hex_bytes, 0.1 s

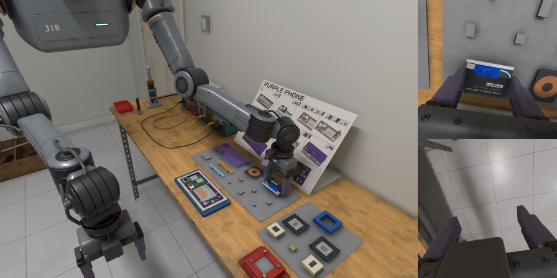R -198 504 318, 0 100 0, -85 0 -53, 94. L 227 574 652, 0 100 0, -56 0 83, 69. Base. Camera 603, 0 52 86, 100 1 0

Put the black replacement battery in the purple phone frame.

80080080080080080000089D8567AE8008008004DA800800800
